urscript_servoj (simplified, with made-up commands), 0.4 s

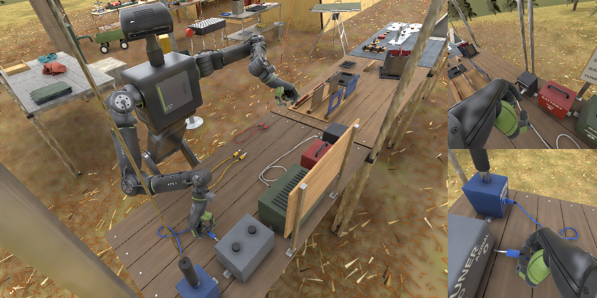R joints 26 24 -34 97 3 -107 138, 506 -253 31, 44 15 -89, -19 -95 -26, 0, tips 17 37 106, 19 54 108, 7 45 63, -10 43 56, -22 41 51. L joints 100 78 -97 132 48 -84 126, 457 336 269, 40 -24 -88, -51 -86 0, 10, tips 17 -29 106, 17 -65 108, 6 -44 74, -10 -40 66, -22 -40 59. Torso joints 442. Base. Camera 923 -476 827, -58 49 -65, 71 69 -11
right: servoj([0.4591, 0.4103, -0.5898, 1.6935, 0.0452, -1.8704, 2.4103])
right: rq_move(255)
right: set_thumb([0.017, 0.037, 0.106])
right: set_index([0.019, 0.054, 0.108])
right: set_middle([0.007, 0.045, 0.063])
right: set_ring([-0.010, 0.043, 0.056])
right: set_little([-0.022, 0.041, 0.051])
left: servoj([1.7420, 1.3572, -1.6980, 2.3086, 0.8428, -1.4747, 2.1931])
left: rq_move(227)
left: set_thumb([0.017, -0.029, 0.106])
left: set_index([0.017, -0.065, 0.108])
left: set_middle([0.006, -0.044, 0.074])
left: set_ring([-0.010, -0.040, 0.066])
left: set_little([-0.022, -0.040, 0.059])
set_torso([0.442])
set_base([0.000, 0.000, 0.0000])

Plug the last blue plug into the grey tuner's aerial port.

right: servoj([0.5082, 0.3985, -0.6073, 1.6326, 0.0569, -1.8513, 2.4128])
right: set_thumb([0.018, 0.041, 0.104])
right: set_index([0.020, 0.048, 0.105])
right: set_little([-0.021, 0.041, 0.051])
left: servoj([1.7414, 1.3581, -1.6984, 2.3097, 0.8419, -1.4742, 2.1937])
left: set_thumb([0.017, -0.028, 0.107])
left: set_middle([0.006, -0.044, 0.075])
left: set_little([-0.021, -0.039, 0.058])
set_base([0.000, 0.000, 0.0003])
